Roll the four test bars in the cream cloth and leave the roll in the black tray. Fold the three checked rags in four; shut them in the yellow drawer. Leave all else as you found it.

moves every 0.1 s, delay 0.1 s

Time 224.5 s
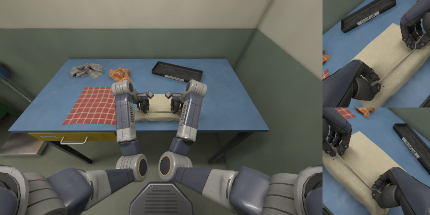C552 R519641352489596473476523594000t516547621i521558625m505555624r488553622l472555609e512614274 L478641352511596473475477406000t515454622i521444626m504446625r487450621l472448610e474621275 E500552

R499499503t500502499i500494498m499500500r499502500l500501500 L502500502t501504501i500501499m500497500r500493500l501495500
R499499503501500500500t500493501i500499499m500504500r499506500l500506500 L502500502501500500500t500511503i500497500m500495501r501492500l500494500
R499499503t499486503i500504500m500507501r500507499l500508500 L502499502t500515503i500493500m500493501r501492500l500493500
R498499503501500500500t500487503r500507500l500507500 L502499502501500500500t500512502i500494500m500496500r500495500l500494500
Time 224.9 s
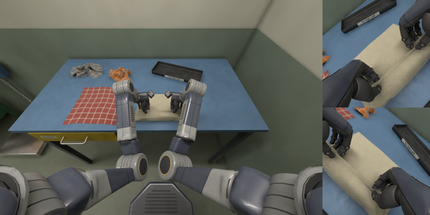C552 R518641353489596474476522594000t515543622i521557625m504557624r487556622l472558609e512614274 L479641353511596474475477406004t515461623i521443625m504442625r488443621l473442609e474621275 E500552

R499499503t500488502i500507501m500506501r500508500l501507500 L501499503t500512501i500494500m500495500r500493500l500492500
R499499503501500500500t500494500 L501499504501500499500t500503500i500497500m500497500r500496500l500495500
R500499504t500494500i500505500m500505500r500506500l500506500 L501499504502500499500t500503499i500495500m500495500r500494500l500493500
R500499504502501501500t500497500i500503500m500503500r500503500l500503500 L501499503i500497500l500496500
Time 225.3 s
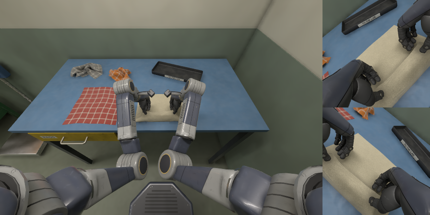C552 R518641355489596475476521595020t515529624i521564626m504564625r487565622l473567609e512613275 L479641355512596475475478406021t515472625i521436625m504436625r488436621l472434609e475620276 E500552

R500499504503501501500t500496500i500504500m500504500r500503500l500504500 L500499503502499500500t500503500i500496500m500496500r500496500l500496500
R499499503503500500500t500497500i500503500m500504500r500503500l500503500 L500499504503499500500t500503500i500497500m500496500r500496500l500496500
R499499504503500500500t500497500m500503500l500503500e497498500 L501499504503499500500i500497500l500497500
R500499504503501500500t500497500i500503500m500503500r500503500l500503500 L501499505504500500500t500503500i500497500m500497500r500497500l500497500
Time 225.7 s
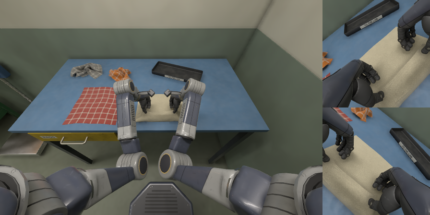C552 R517641358488597479476518596029t515525624i521569625m504569625r487569622l472571609e512613275 L479641357512597479476482405029t515475624i521431625m504431625r488430621l472428610e475620276 E500552

R500499505503501500500i500502500 L500499506504500500500
R500499506504500500500t500497500i500503500m500502500r500503500l500502500 L500499506503499500500t500503500i500498500m500498500r500498500l500498500
R500499506504500500500 L500499506503499500500
R500499506504501500500t500498500i500502500m500502500r500502500l500502500 L500498507504499500500t500503500i500498500m500498500r500498500l500498500e503498501
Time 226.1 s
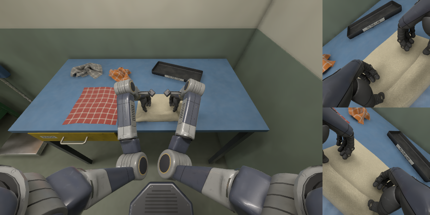C552 R517640361488598484477513597035t515522624i521572625m504572625r487572622l472574609e512613275 L479640361512598483477486404035t515478624i521428625m504428625r488428621l472426610e475621276 E500552

R500497507504502499500l500502500 L500497508504499501500t500502500
R501494508504502498500t500498500i500502500m500502500r500502500l500503500 L499494508504498502500t500502500i500497500m500498500r500498500l500497500
R502490510504502498500t500498500 L498490509504497502500i500498500m500498500
R504487511504503498500t500497500i500503500m500502500r500503500l500502500 L497487511505497502500t500502500i500498500m500497500r500498500l500497500
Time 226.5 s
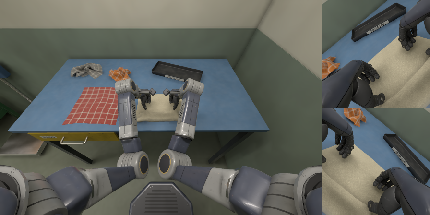C552 R518639365490599490480508598039t515520624i521574626m504574625r487575622l472577609e512613275 L479639365511599489480492402039t515480624i521426625m504426625r488426621l472423610e475620276 E500552

R505483512504503497500i500502500m500502500r500502500 L496483512505497503500m500498500r500498500
R505480513505503497500t500497500i500502500m500503500r500502500l500502500 L495480513504497503500t501503500i500498500m500498500r500497500l500498500
R505478514505503497500 L494479514504498503500r500498500
R506479513504503498500i500501500 L494479513504498502500
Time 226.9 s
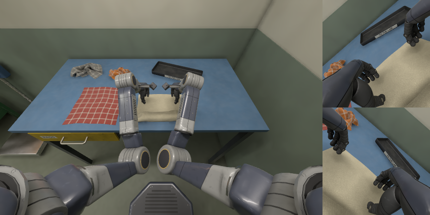C552 R520631371493600497485502599045t515517624i521576626m504577625r487577622l472579609e511610278 L477631371507600496484498401044t515483624i521424625m504423625r487423621l472421610e476617280 E500552

R504487508 L497486508503498501500t500501500
R501495502501500499500
L500499499
hold
